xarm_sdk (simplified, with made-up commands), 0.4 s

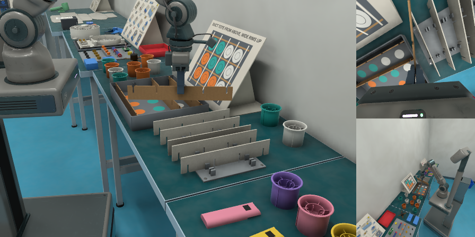R 528 -146 873, -1 -1 -100, -12 -99 1, 2. Base. Camera 423 -1113 1236, 9 90 -43, 99 -10 -1
arm.set_servo_cartesian([528.1, -146.3, 872.6, 179.6, 0.6, -6.9])
arm.set_gripper_position(17)
base.move(0.0, 0.0, 0.0)

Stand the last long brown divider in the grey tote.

arm.set_servo_cartesian([503.7, -114.4, 874.9, 180.0, 1.5, -24.4])
arm.set_gripper_position(0)
